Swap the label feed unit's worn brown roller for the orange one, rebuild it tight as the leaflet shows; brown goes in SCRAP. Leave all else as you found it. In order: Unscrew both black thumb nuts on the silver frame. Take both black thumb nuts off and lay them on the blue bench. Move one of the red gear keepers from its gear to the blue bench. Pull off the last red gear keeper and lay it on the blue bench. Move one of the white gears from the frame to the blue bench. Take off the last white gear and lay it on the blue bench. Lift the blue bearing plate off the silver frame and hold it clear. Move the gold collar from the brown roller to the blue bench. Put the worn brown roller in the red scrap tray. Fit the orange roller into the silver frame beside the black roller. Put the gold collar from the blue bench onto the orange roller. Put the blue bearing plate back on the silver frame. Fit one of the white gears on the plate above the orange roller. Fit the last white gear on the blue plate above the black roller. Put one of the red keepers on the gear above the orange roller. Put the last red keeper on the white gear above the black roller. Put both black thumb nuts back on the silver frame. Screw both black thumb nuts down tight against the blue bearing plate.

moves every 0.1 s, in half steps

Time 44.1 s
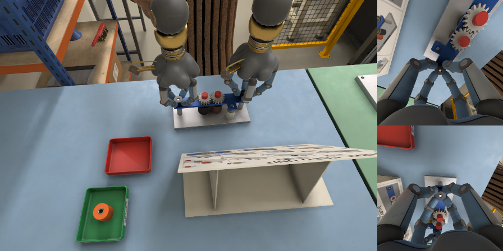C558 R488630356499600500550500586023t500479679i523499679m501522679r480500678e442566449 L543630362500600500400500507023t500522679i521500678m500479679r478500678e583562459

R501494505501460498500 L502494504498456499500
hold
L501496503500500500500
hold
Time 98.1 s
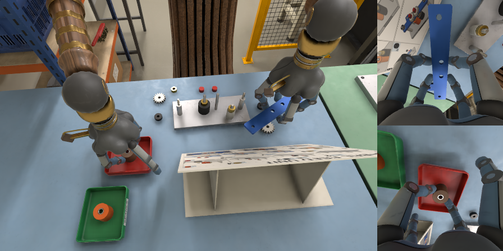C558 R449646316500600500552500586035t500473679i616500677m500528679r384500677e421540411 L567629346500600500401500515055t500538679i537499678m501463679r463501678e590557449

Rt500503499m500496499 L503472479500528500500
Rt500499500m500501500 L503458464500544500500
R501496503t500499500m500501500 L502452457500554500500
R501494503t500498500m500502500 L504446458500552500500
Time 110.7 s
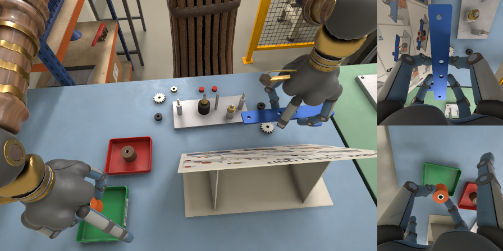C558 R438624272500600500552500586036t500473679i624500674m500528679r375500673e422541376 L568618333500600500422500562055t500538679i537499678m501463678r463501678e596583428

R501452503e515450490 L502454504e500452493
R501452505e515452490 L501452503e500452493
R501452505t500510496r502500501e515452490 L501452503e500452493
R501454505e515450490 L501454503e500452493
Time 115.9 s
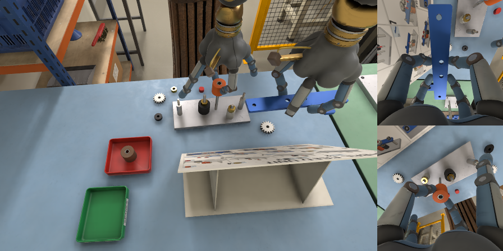C558 R521619361499600501464499593036t500473679i623500675m500528679r380500676e427544406 L568604333500600500422500562055t500538679i537499678m501463678r463501678e594551433

R501498503
hold
hold
R501502503498500499500
R502506501
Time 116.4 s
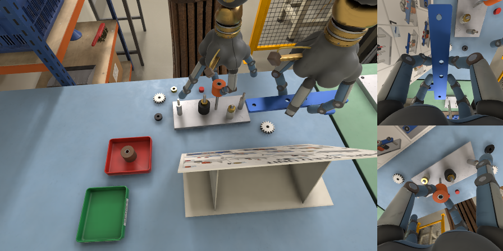C558 R521620361500600500464500593036t500473679i623500675m500528679r380500676e427544406 L568604333500600500422500562055t500538679i537499678m501463678r463501678e594551433

R503508502
R502506504
R501506503
R501506503
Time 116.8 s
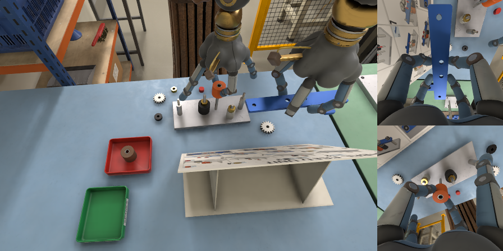C558 R521621361500600500464500593036t500473679i623500675m500528679r380500676e427545406 L568604333500600500422500562055t500538679i537499678m501463678r463501678e594551433

R501506503
hold
hold
hold
R501506503
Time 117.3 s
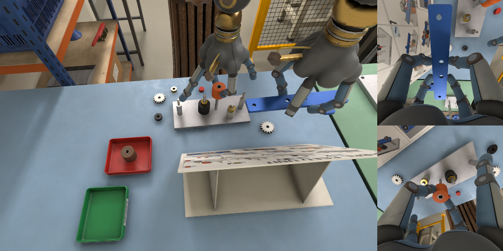C558 R521622361500600500464500593036t500473679i623500675m500528679r380500676e427545406 L568604333500600500422500562055t500538679i537499678m501463678r463501678e594551433

R501514503
R502528504
R502540504
R501548503
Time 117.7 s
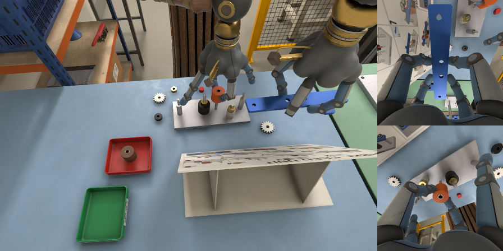C558 R521629361500600500464500593036t500473679i623500675m501528679r380500676e429546407 L568604333500600500422500562055t500538679i537499678m501463678r463501678e594551433

R501550503
R501550503
R500544504
R501532505
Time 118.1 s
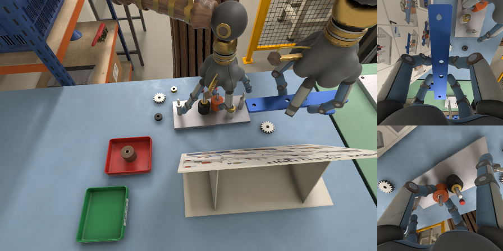C558 R521640361500600500464500593036t500473679i623500675m501528679r380500676e431548409 L568604333500600500422500562055t500538679i537499678m501463678r463501678e594551433

R501520503
R501508503
hold
hold
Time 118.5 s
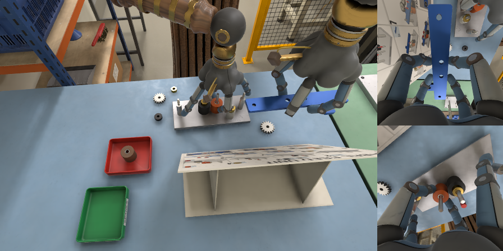C558 R521642361500600500464500593036t500473679i623500675m501528679r380500676e431548409 L568604333500600500422500562055t500538679i537499678m501463678r463501678e594551433

R501500503t500508496i505500497m498489495r501500500
Rt500503499i502500499m499496499
Rt500499500i501500500m500501500r499500500
Rt500499500i499500501m500501500r499500500
R501498503t500498500m500502500
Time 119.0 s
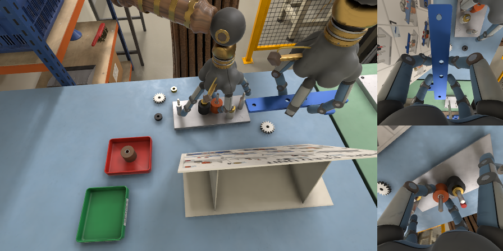C558 R521643361500600500464500593038t500471679i624500674m501529679r380500676e431549409 L568604333500600500422500562055t500538679i537499678m501463678r463501678e594551433

R501494503t500498500m500502500
R501486503t500494500i507500495m500505500r492500495
R501474503t500491500i516500489m499508500r486500491
R502450501i514500490r481500487e493494496
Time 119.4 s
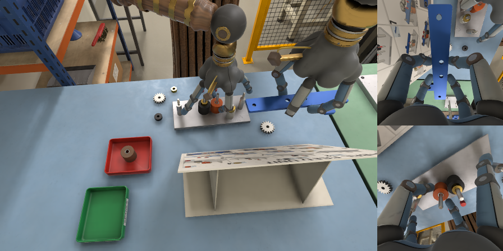C558 R521640361500600500464500593049t500465679i625500673m501534679r374500672e431548409 L568604333500600500422500562055t500538679i537499678m501463678r463501678e594551433

R499428502t500505500i521500484m499495500r480500485
R489420510t500506500m500494500
R477426519t500507499
R453452532t500503499i505500495m500496499r498500498
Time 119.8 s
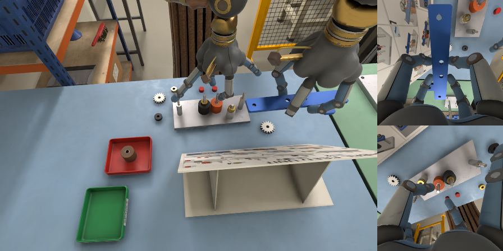C558 R519624363500600499464501593043t500468679i644500659m500531679r355500658e425545409 L568604333500600500422500562055t500538679i537499678m501463678r463501678e594551433

R430480547t500506498i499500500m500492497r502500502
R413510560t500501500i501500499m500498499r499500500
R403534565t500504498i499500501m500494497r502500502e418488567
R399558568t500499501i502500499m500502501r499500499e422486572
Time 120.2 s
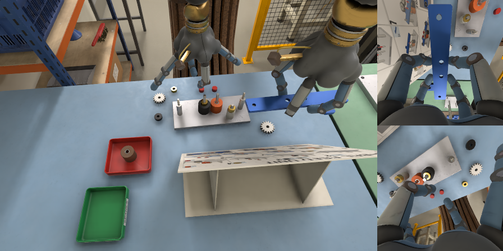C558 R501625374501600499464501593035t500472678i645500658m500526677r354500658e408542421 L567604333500600500422500562055t500538679i537499678m501463678r463501678e594551433

R402574567t500503499i498500502m500496499r501500501e429480567
R418576558t500506498i493500506m500492497r502500502e449484554 L502498501
R440568541t500499501i497500502m500503502r502500501e468490537
R467550524i503500498r497500497e488498521
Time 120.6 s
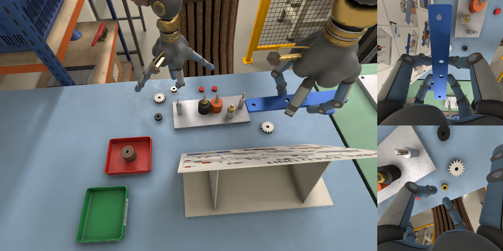C558 R483641386500600499464501593026t500476677i640500662m500522676r359500662e395539433 L567604333500600500422500562055t500538679i537499678m501463678r463501678e594551433

R487530513m500507503
R499514506500500500500
hold
R499498502
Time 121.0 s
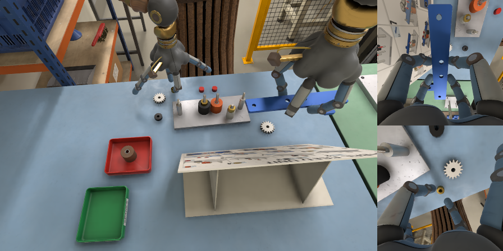C558 R481646387500600500464500593037t500472679i645500658m500528679r355500658e395539435 L568604333500600500422500562055t500538679i537499678m501463678r463501678e594551433

hold
hold
hold
R503506502
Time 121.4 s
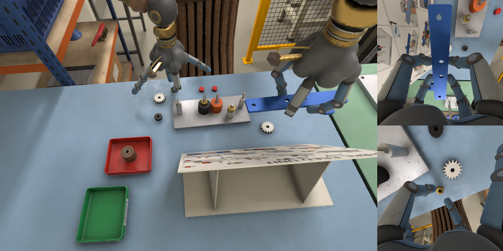C558 R481646387500600500464500593037t500472679i646500658m500528679r354500658e395539435 L567604333500600500422500562055t500538679i537499678m501463678r463501678e594551433

R502514504502500501500
R502520504
R501522503
R501518503
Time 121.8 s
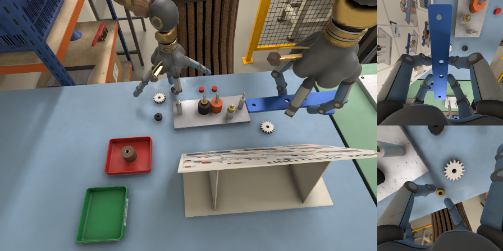C558 R481650387500600501464499593037t500472679i646500658m500528679r354500658e397540434 L567604333500600500422500562055t500538679i537499678m501463678r463501678e594551433

R501510503t500503500m500497500
R502504504t500506500m500495500e504506505
R501502503m500495500
R501500503t500506500m500494500
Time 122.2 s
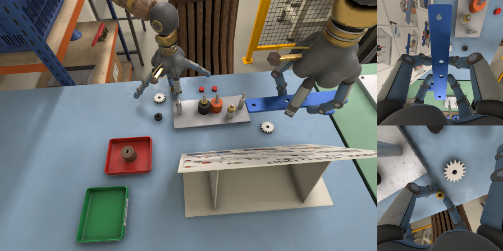C558 R481652387500600501464499593028t500477679i646500658m500525679r354500658e397541435 L567604333500600500422500562055t500538679i537499678m501463678r463501678e594551433

Rt500505500m500494500
Rt500505500m500494500
Rt500506500m500494500
R501498503t500503498m500495497
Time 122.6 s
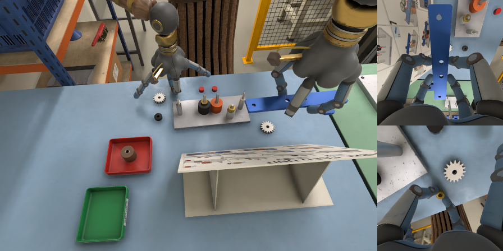C558 R481652387500600501464500593020t500481680i646500658m500520680r354500658e397541435 L567604333500600500422500562055t500538679i537499678m501463678r463501678e594551433

R501490503t500506496i495500504m500491494r505500504
R503476502t500508494i492500506m500487492r508500506
R513450494i492500506r508500506e497494489
R528430484t500509496i492500506r508500506e505496480
